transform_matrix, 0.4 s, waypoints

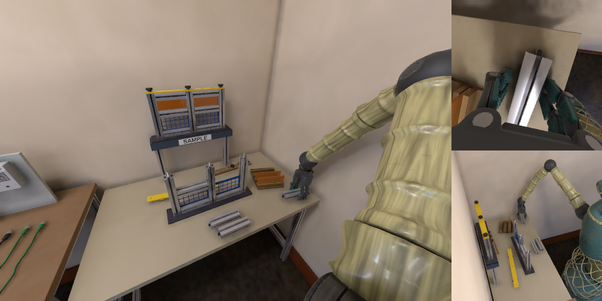R 460 -739 23, -1 0 -100, -96 28 1, 64. Base. Head -31 30. Camera 128 -49 679, 74 -44 -50, -51 -86 0
matrix: -0.283 -0.959 -0.005 0.460 -0.959 0.283 0.003 -0.739 -0.002 0.006 -1.000 0.023; gripper: 0.064
base: 0.000 0.000 0.000
head: -0.540 0.523

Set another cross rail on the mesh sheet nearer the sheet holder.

matrix: -0.283 -0.959 -0.004 0.461 -0.959 0.283 0.002 -0.738 -0.001 0.004 -1.000 0.024; gripper: 0.027
